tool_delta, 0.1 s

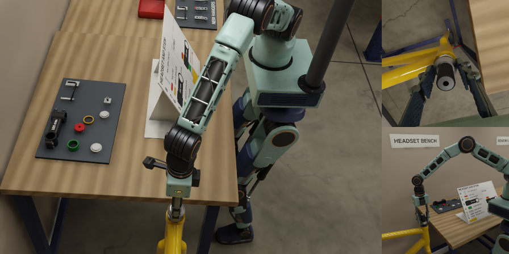R 45 1045 622, 0 100 0, 5 0 100, 48. Base. Camera 1167, 6 75 66, 100 -8 0

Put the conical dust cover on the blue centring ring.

R500500517500500500491
